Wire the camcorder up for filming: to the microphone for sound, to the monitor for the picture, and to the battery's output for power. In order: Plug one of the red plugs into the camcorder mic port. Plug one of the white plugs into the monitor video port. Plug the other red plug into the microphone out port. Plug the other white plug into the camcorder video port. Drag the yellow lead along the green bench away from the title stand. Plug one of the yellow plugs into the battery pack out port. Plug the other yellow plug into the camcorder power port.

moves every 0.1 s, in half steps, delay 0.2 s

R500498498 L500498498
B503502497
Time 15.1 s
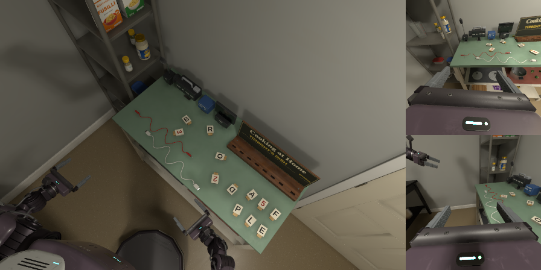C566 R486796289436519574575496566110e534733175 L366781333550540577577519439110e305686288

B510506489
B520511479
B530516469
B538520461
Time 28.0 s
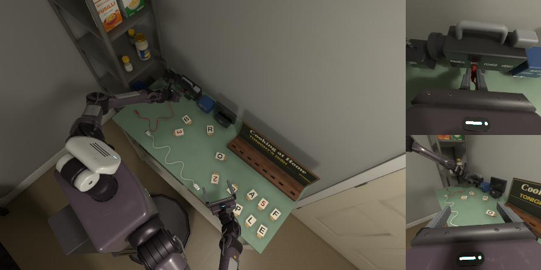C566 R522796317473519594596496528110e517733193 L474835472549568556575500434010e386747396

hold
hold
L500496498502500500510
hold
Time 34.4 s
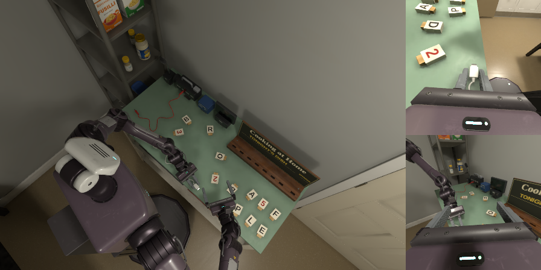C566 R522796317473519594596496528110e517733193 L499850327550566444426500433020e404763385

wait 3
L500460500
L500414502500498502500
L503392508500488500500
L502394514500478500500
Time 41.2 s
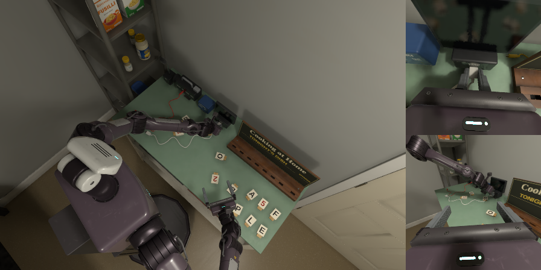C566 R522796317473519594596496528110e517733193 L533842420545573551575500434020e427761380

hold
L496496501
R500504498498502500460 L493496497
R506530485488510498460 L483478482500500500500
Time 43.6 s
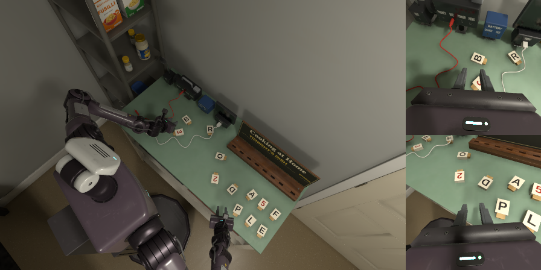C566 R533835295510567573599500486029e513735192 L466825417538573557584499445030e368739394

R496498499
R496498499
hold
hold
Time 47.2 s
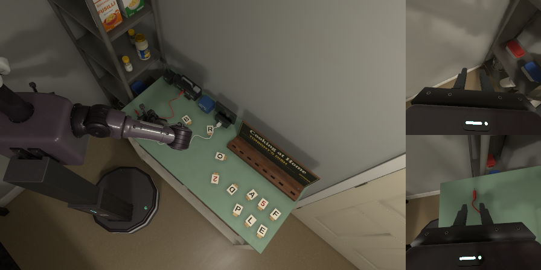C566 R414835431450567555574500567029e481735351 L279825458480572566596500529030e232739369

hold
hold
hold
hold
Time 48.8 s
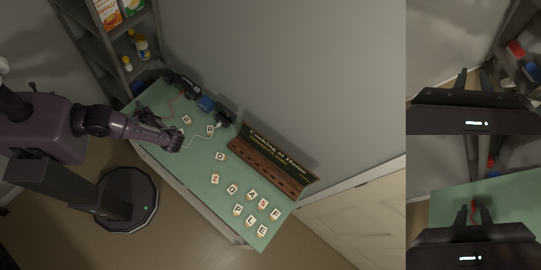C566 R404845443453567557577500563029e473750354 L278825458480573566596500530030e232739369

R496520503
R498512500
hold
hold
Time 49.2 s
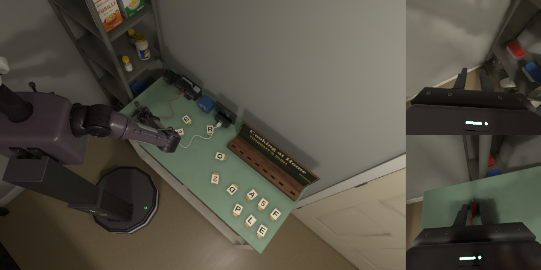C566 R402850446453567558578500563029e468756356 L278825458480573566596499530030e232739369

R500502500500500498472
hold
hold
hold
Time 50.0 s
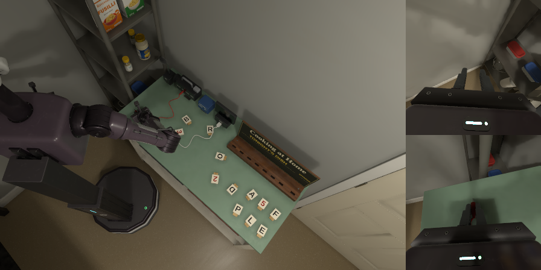C566 R402850446453567558578500563010e468757356 L278825458480573566596499530030e232739369

R502456500
R502414502500502500500
R505404505500510500500
R507416507500522500500
R512424510500530500500
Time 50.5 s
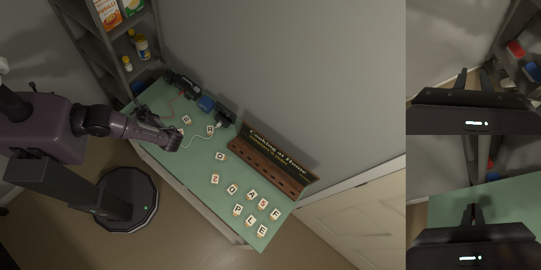C566 R403841446454567558578500562007e472752355 L278825459480573566596499530030e232739369

R514430514500534500500
R518436521500538500500
R520442525500538500500
R526450534502538500500
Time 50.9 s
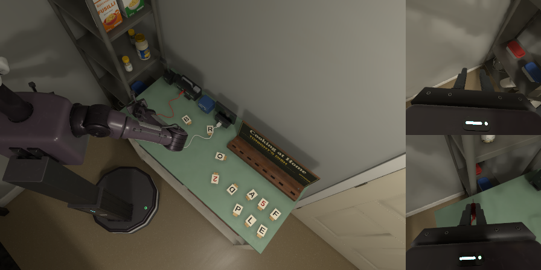C566 R405824449467568566590500545010e477744353 L278825458480573566596500530030e232739369

R529458542502538500500
R532470548500536500500
R537480551500536500500
R539496550500538500500
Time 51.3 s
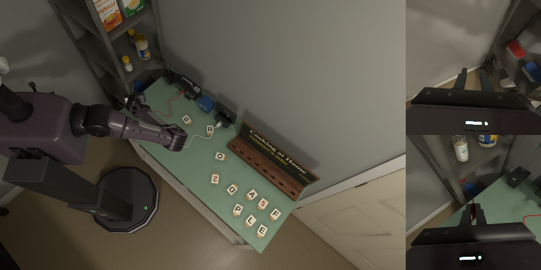C566 R410813456487567573599500517010e476746354 L278825458480573566596500530030e232739369

R541510550500538500500
R540520548502538500500e454550530
R538526547502538500500
R537536541500536500500
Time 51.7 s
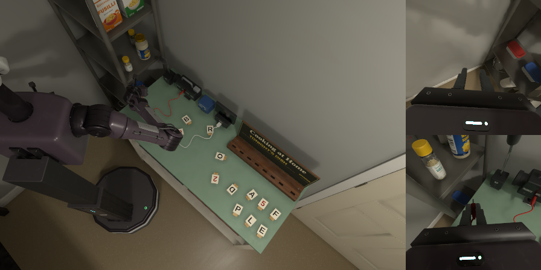C566 R419812468508568573599500489010e469755358 L278825458480573566596499530030e232739369

R537544539500536498500
R536550535500538500500
R534554533500538500500
R533556531500536500500
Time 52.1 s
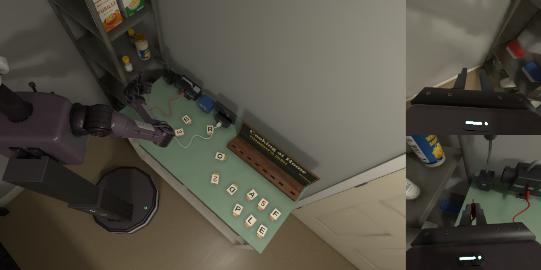C566 R427820478529567568592500461010e459764367 L278825458480573566596499530030e232739369

R533554529500534500500
R531548529500522500500
R529538530500510500500
R531534529
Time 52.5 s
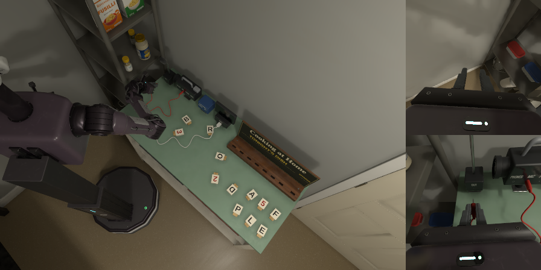C566 R434833486546568557578500437010e447769378 L278825458480573566596499530030e232739369

R529528530
R519516517
hold
R499500496
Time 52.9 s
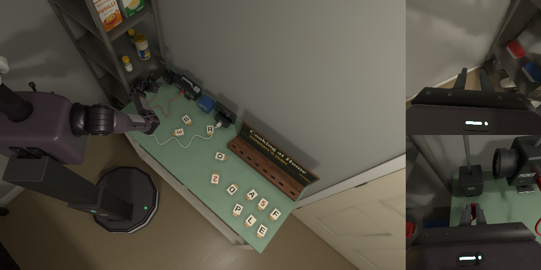C566 R440841493549568555575500434010e441769384 L278825458480573566596499530030e232739369

hold
R502498498
R509498509
R517500518
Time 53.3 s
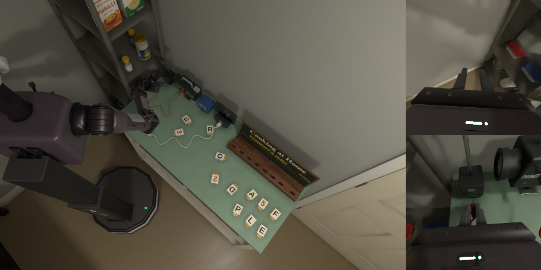C566 R441842494549568555575500434010e440769385 L278825458480573566596499530030e232739369

R517500519500498500500
R517498518
R519498517
R524498521502500500500
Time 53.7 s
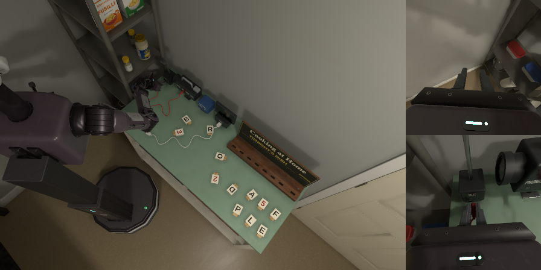C566 R444842497549568555575500434010e439769387 L278825458480573566596499530030e232739369

R519498517
hold
hold
hold
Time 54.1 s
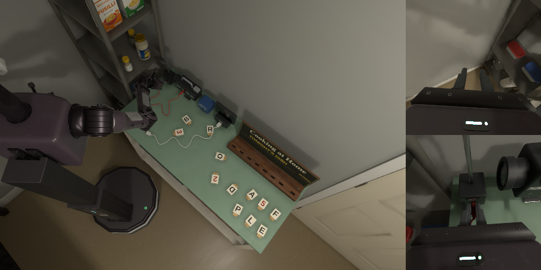C566 R445842499548568555576499435010e438768389 L277825458480572566596499530030e232739369

R516498514
hold
R509498505
R499498496
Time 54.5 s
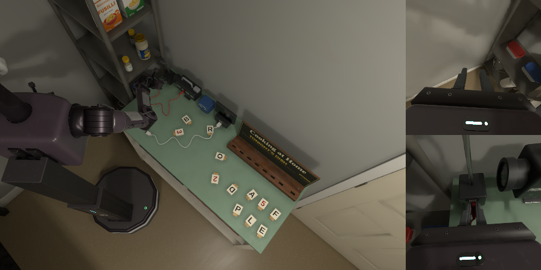C566 R446842499548568555575499434010e438768390 L277825458480572566596499530030e232739369

R499498494
R499498494
hold
hold
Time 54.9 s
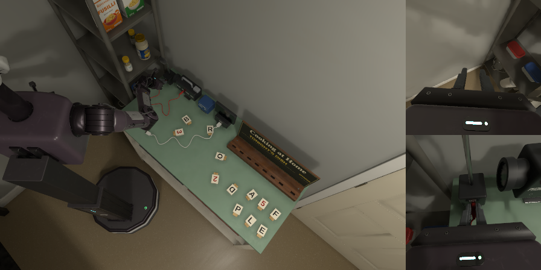C566 R446842499549568555575500434010e439768389 L278825459480573566596500530030e232739369

hold
R500498498500500500511
hold
hold
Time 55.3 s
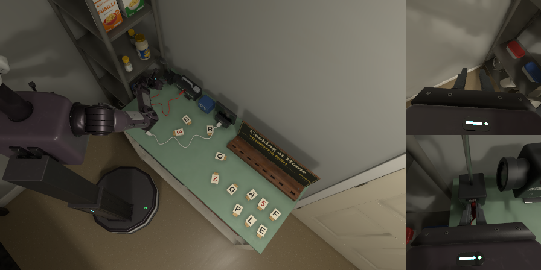C566 R446842499549567556576500434010e439768389 L278825458480573566596499530030e232739369

hold
R499494494
R487476482
R474458466e520506472
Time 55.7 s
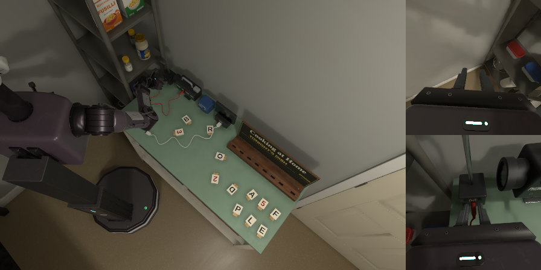C566 R445842499549567556576500434021e439768389 L278825458480573566596499530030e232739369

R469448458
R471450456500498500516
R482472450500484500500
R495496442500470500500
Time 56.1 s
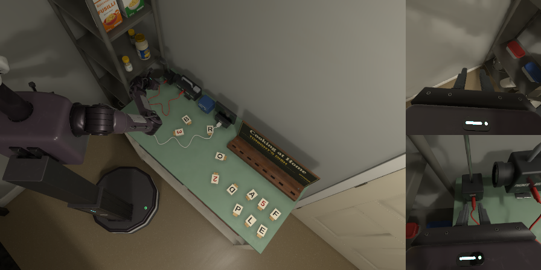C566 R440833492548567556576500435021e444769383 L278825458480573566596499530030e232739369

R502504437500464500500
R502504435500462500500
R499506433500462500500
R497506434500462500500
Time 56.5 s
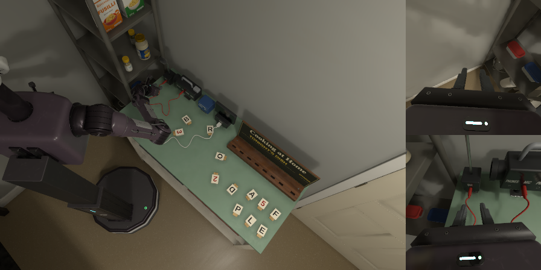C566 R438831480535567565588500453037e455766370 L278825458480573566596499530030e232739369

R498504436500462500500e551452449
R495504434498462500500
R495504432498462500500
R497504432500462500500
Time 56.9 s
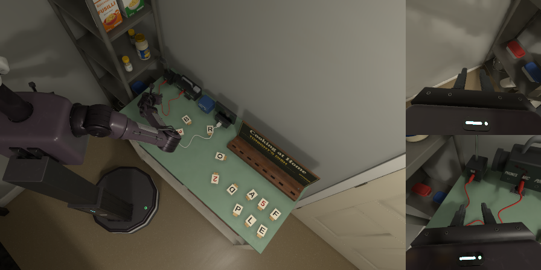C566 R438833465515568572598500480037e468756357 L278825458480573566596499530030e232739369

R497506432500462500500
R497504432498462500500
R497504432498462500500
R497506430500462500500
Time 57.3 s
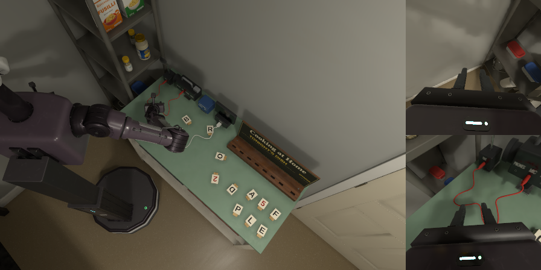C566 R437834451494568573600499509037e478742351 L278825458480573566596499530030e232739369

R499504429500462500500
R499504429500462500500
R497504430500462500500
R496506428500462500500
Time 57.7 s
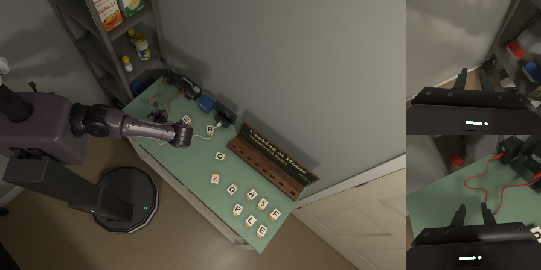C566 R437835435473569567593499538037e483729350 L278825458480573566596500530030e232739369

R498504427500462500500
R498504427498462500500
R498504427500462500500
R498504425500462500500
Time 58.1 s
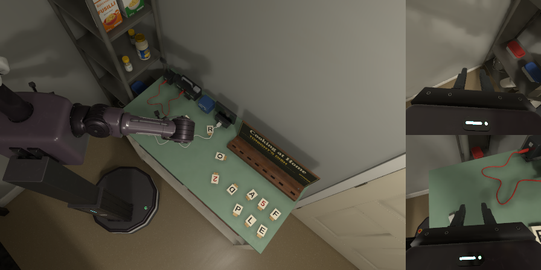C566 R436836420455569557578500563037e485720352 L278825458480573566596500530030e232739369

R498504425500462500500
R499504431500466500500
R499502458500478500500
R499500484
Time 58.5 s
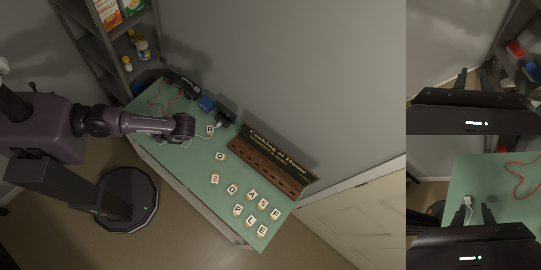C566 R436837404441569541557500582037e486716353 L278825458480573566596500530030e232739369

hold
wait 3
R498500500
hold
hold
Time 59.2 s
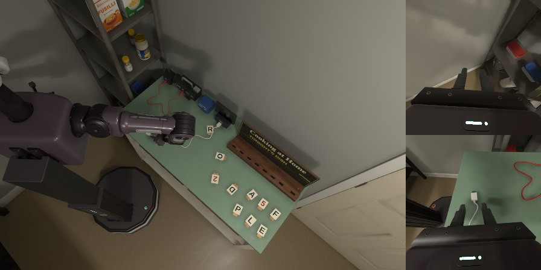C566 R436837400438569537552500586037e486715353 L278825458480573566596500530030e232739369

hold
R480516511
R461532524498500498500
R452538532
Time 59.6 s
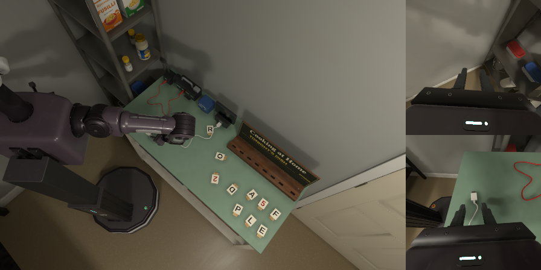C566 R436838401438569537552500586037e486715353 L278825458480573566596500530030e232739369

R456536529
R470530517
R485524507
R492520501
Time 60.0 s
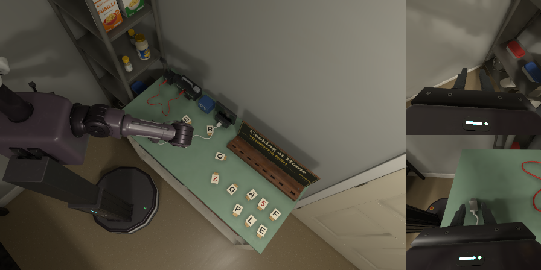C566 R426846407438570537552500586037e484727350 L278825458480573566596500530030e232739369

R496518501
R498510500
hold
R500502498500500500463
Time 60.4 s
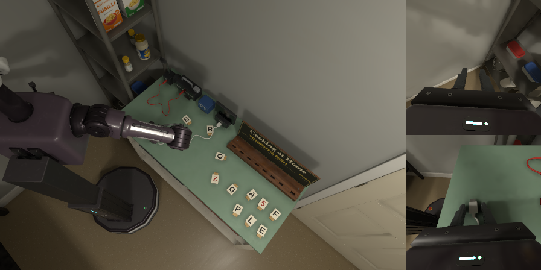C566 R425850408438570537552500586037e482733350 L278825458480573566596500530030e232739369

hold
hold
hold
hold
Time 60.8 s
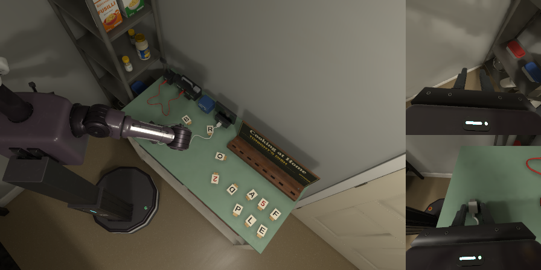C566 R425850408438569537552500586026e481734350 L278825458480573566596500530030e232739369

hold
R498502498
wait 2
R500458498
R500416500500502500500
R503402504500510500500
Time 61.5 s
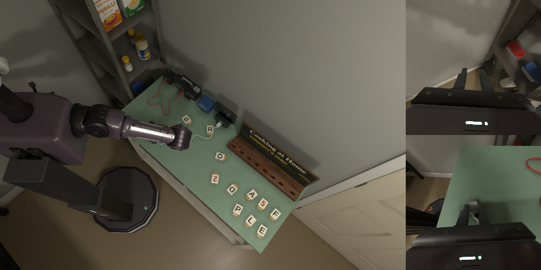C566 R425850408438570537552500586020e482734350 L278825458480573566596500530030e232739369

R505406505500520500500
R508410509500528500500
R512414510500534502500
R514416512500536502500
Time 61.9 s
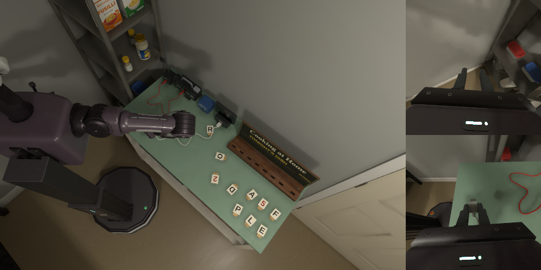C566 R426829410443570543560500580020e486714354 L278825458480573566596500530030e232739369

R514418512502538500500
R516420512502538500500
R521422515502536500500
R528428522500536500500
